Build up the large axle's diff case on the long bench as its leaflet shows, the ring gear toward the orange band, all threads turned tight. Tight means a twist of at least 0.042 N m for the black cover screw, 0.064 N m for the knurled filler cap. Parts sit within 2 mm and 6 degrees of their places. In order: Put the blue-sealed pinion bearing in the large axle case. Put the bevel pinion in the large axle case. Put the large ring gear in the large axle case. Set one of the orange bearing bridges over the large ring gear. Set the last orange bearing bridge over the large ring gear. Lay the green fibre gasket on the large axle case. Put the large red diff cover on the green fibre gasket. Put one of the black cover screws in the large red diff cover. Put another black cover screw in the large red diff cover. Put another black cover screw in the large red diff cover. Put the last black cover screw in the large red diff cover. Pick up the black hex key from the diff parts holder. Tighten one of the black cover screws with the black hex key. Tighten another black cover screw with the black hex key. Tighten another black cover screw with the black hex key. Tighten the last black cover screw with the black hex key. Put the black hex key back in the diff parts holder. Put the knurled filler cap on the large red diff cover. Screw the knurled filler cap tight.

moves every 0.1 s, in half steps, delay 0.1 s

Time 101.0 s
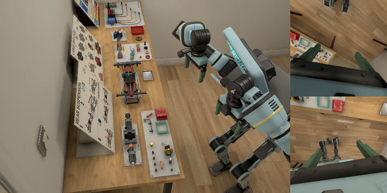C547 R560719493500600500453500588110e551702560 L584717414499600501547501412110e633694364

hold
B504501495
B515502483
B530503467
B543503453
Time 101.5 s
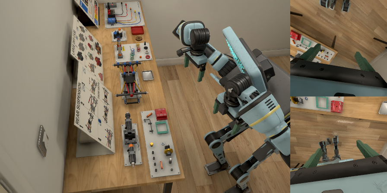C547 R558719495500600500456500590110e551702561 L579716415499600500544501410110e628694363

B553504442
B557504436
B558504435
B555504439
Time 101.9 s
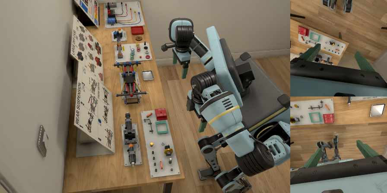C547 R540719502500600500473500596110e547702568 L547717420500600501528501404110e590694360

B547503447
B536503459
B522502475
hold
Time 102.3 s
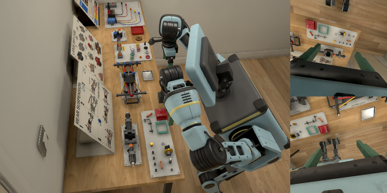C547 R527720511501600500487500599110e544702576 L522717429500600501513501401110e553694364

hold
hold
hold
hold
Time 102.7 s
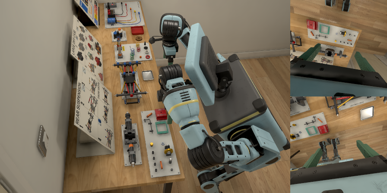C547 R528719511500600500488500599110e544702577 L522717429499600501513501401110e550694365

hold
hold
hold
R500494500 L500494500e493504501
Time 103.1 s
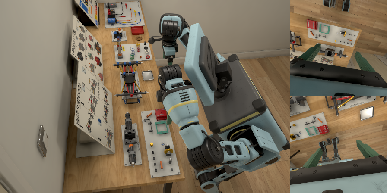C547 R528719511500600500488500599110e544702576 L522717429500600501513501401110e550694365

R502482501e508478501 L502482501e483508506
R502468501e511464500 L502468501e482496508
R502454501499500502500e509456499 L502454501499500502500e494474509
R502446501e506452496 L502444501e505456509
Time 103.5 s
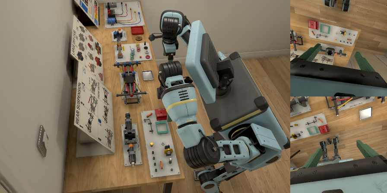C547 R528714511500600500488500599110e545698576 L522711429499600501513501401110e547695366

R500450500e506454496 L500450500e509454506
R498456499e506456496 L500458500e507458503
R498462499e505458498 L498462499e507460503
R500462500e505458498 L498460499e507458503
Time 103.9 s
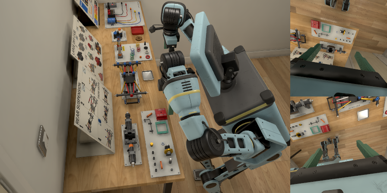C547 R528703511499600500488500599110e547687576 L522701429499600500513501401110e548685367

R500460500e505458498 L500458500e507458503
R498466499e504460500 L500466500e504464500
R498478499e504470501 L498480499501500498500e503472497
R498494499501500498500e502486501 L496496499
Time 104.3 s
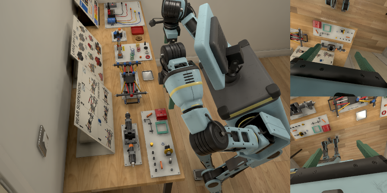C547 R528695511499600500488500599110e548678576 L522692429499600501512501401110e550676368

hold
hold
hold
hold
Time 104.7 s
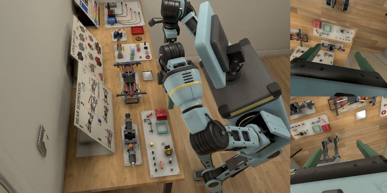C547 R528695511501600500488500599110e548677576 L522693429500600501513501401110e550675367

R490520509500504500460 L489508500499500513460
R477544519500508500500 L477518497496500526460
R467568530500514500500 L467528496493500538460
R460582536499516502500 L461532495494500547460
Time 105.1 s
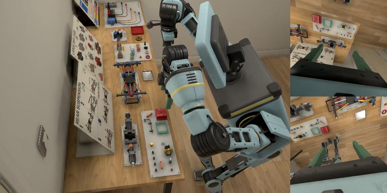C547 R525701514500600500492500600080e548680578 L518695429487599499512501401087e550675366

R457588539500516500500e508546533 L457536494493500549460
R455588538500516500500 L457534494493500549460
R455588538499518502500 L467526496495500539473
R457588537499518502500 L479518498498500527500
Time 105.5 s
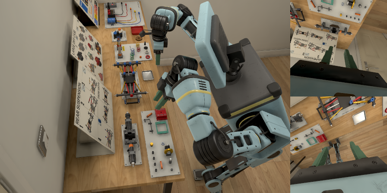C547 R515721522500600500505500600070e549691585 L509703428452588494512500401030e552678360

R457590539500518500500 L487510499498500516500
R457584537502516501500e510534519 L493504497499500508500
R467568530502514501500 L496502499
R477548519499510502500
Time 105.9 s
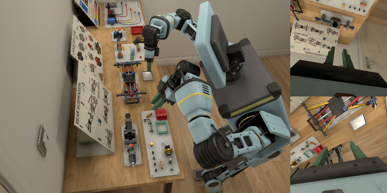C547 R506740530500600500518500598070e551700590 L507705427443582493512501401024e552679358

R487528512
R493510506
R497502501
hold
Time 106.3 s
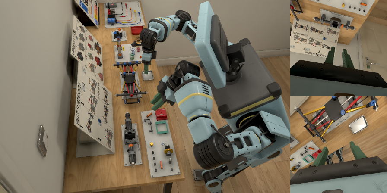C547 R503745533500600500521500598070e551703591 L507705427443582493512501401024e552679358

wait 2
L499500502499502502500
L495498502500504504500e505496498
L489496506502504505500e505494498
L486494509503506508500
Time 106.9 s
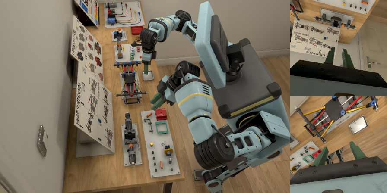C547 R503745532500600500521500598070e551704591 L506705428441581495511501401024e553679357

L480492513504510512500
L476492516505514515500
L472486521506516517500
L469482524506518522500e503504493
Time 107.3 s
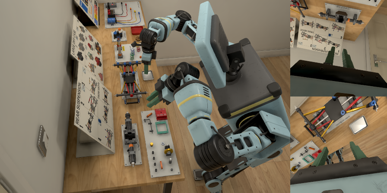C547 R503745532500600500521500598070e551703591 L501703431434575502502505400024e553680357

L465478527505520526500e504504491
L465472529506524528500e502510490
L465470533504526532500e500512489
L469464535503528536500e502510490
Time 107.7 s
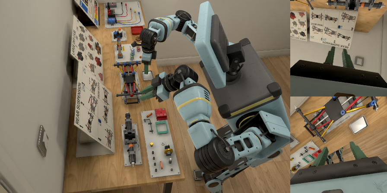C547 R503745533500600500521501598070e551703591 L494697437422560517485508402024e553681355

L474458539500532539500e501514487
L479452541498534542500e501516486
L487448542497536546500e501516486
L496448542493538549500e502520484
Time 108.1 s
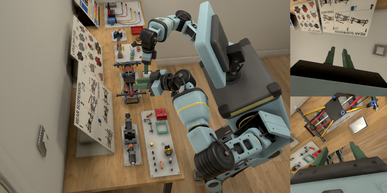C547 R503745532500600500521500598070e551703591 L488688446414535537460499408024e553684353

L508448544490540552500e504516484
L521450545487540553500e504516484
L533454546484542556500e501520486
L544464546483542560500e502522484
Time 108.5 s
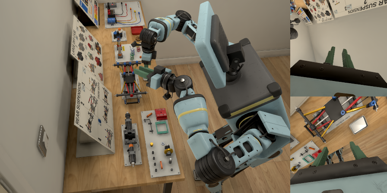C547 R503745532500600500521501598070e551703591 L492677456421506560441471425024e554687350

L556474542480542561500e504520484
L570486541475544563500e504522484
L580498536472542564500e504522484
L586514532472542564500e504522484
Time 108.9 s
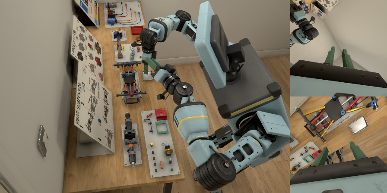C547 R503745532500600500521501598070e551703591 L505672465446487583444432453024e554691346

L591532526470544565500e506520485
L590550517468544565500
L590566508464542563500
L589580499463542565500
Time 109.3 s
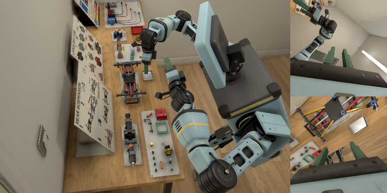C547 R503745532500600500521501598070e551704591 L525680470482491598476404486024e556696343

L582594490462542562500e505522487
L573606480459542559500e505520487
L560610468458542556500e508514486
L551616458459540555500e507518488
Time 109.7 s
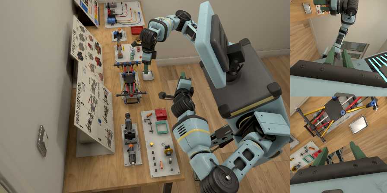C547 R503745532500600500521501598070e551703591 L542702466511519598524404516024e557700340

L539616446458538552500e509516488
L527612438457538548500e508512490
L519608432456536545500e507510492
L507598428458534541500e507510492
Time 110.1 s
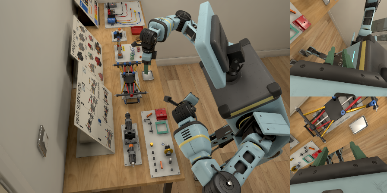C547 R503745532500600500521501598070e551704591 L549727454523554581564429529024e559704337

L501594423457532537500e505516493
L493584420457530532500e504510495
L489572420460528531500e507506492
L485562423461524528500e505512493
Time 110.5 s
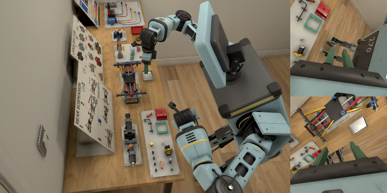C547 R503745532500600500521501598070e551703591 L548747437520582554587459529024e561706335

L482550426463522524500e505506493
L481542428464520520500e504504495
L484534433467516517500e504508495
L483526439470514516500e505506493
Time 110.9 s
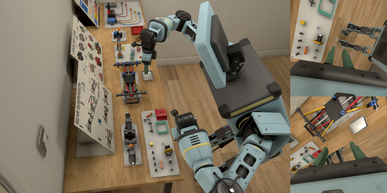C547 R503745532500600500521500598070e551703591 L545757420511596527596482522024e563708333

L485520447473512513500e501506496
L486514454477510510500
L490510461481508510500
L491508468484506507500
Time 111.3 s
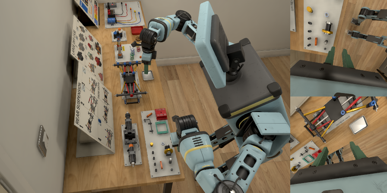C547 R503745532500600500521501598070e551703591 L541762409504600508599495516024e564710332

L492506477490504504500
L495502485492502503500
L499500493
L501500498
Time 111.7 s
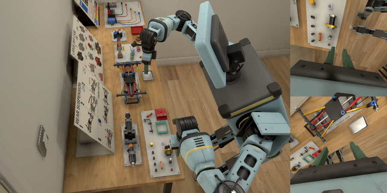C547 R503745532500600500521500598070e551703591 L540762405500600500599500513024e565710331

hold
hold
L488498519
L475498542
L460498562
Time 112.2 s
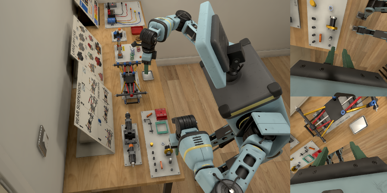C547 R503745532500600500521500598070e551703591 L538762407500600500599500513024e563709333

L453498576
L450502581499502502500
L451508580
L456516567
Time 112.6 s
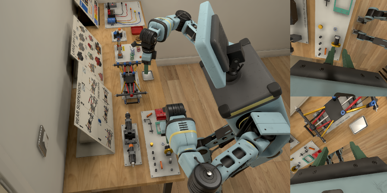C547 R503745532500600500521500598070e551703591 L528762424500600500599500513024e549709347

L467520549
L482520529
L493516512
L497510503
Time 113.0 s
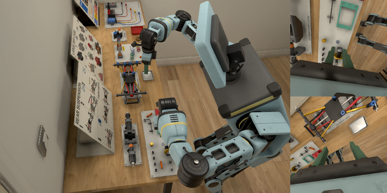C547 R503745533500600500521500598070e551703591 L522766433500600499599500513024e541711358

hold
L500500500
hold
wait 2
L498518499
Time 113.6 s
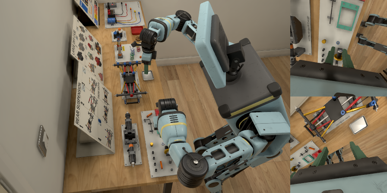C547 R503745532500600500521501598070e551703591 L522767433500600500599500513024e540712358

L498538499500498500500
L498558499
L496568499e498532499
L498556499e499524504
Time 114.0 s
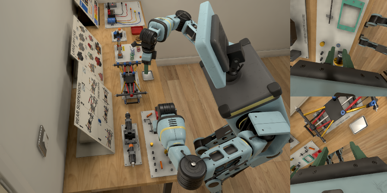C547 R503745532500600500521500598070e551703591 L522777433500600500599500513024e540716358

L500534500
L500522500
L500518500
hold
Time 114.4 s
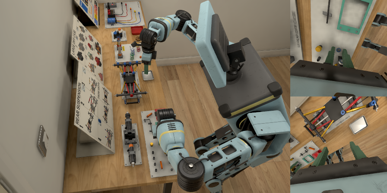C547 R503745532500600500521500598070e551703591 L521784433500600500599500513024e540720359

hold
hold
L501500498500500500487
hold
L500500500
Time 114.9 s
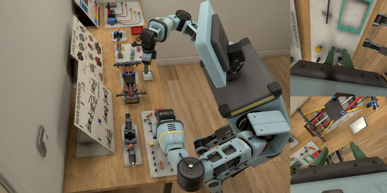C547 R503745532500600500521501598070e551703591 L521785433500600500599500513020e540721359

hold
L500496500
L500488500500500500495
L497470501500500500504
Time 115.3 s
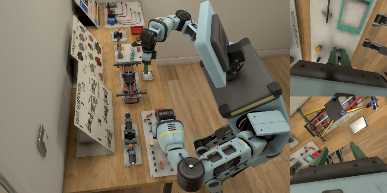C547 R503745532500600500521501598070e551703591 L521784433500600500599500513015e540721359

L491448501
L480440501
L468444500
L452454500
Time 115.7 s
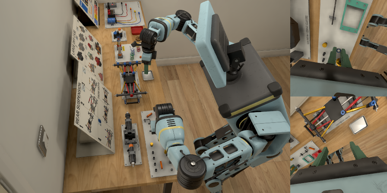C547 R503745532500600500521501598070e551703591 L518773433500600500599500513015e540716359

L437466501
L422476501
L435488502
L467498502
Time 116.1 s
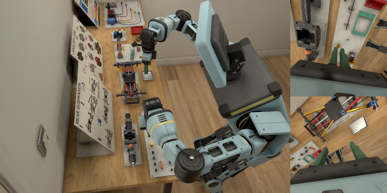C547 R503745532500600500521500598070e551703591 L504766433500600500599500514009e538713363

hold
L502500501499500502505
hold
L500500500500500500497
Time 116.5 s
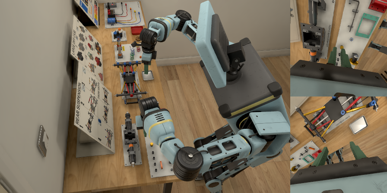C547 R503745532500600500521500598070e551703591 L502766434500600500599500513014e537713365

hold
L500500500500500500510
L504498501
L507494505
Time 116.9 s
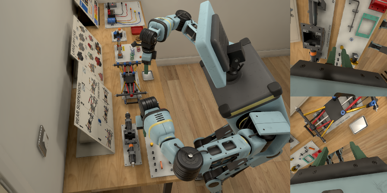C547 R503745532500600500521500598070e551703591 L502766434500600500599500513024e537713365

L522494515
L540496529
L543504532
L535512525
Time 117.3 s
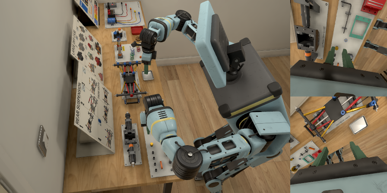C547 R503745532500600500521500598070e551703591 L508766438500600500599501513024e537712366

L526526517
L518536514
L512540509
L505536504
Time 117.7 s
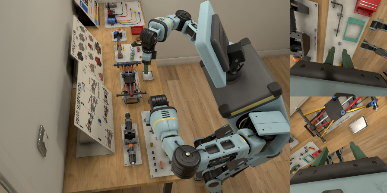C547 R503745532500600500521500598070e551703591 L513772442500600500599501513024e536714368

L502524501
L502514501
hold
hold
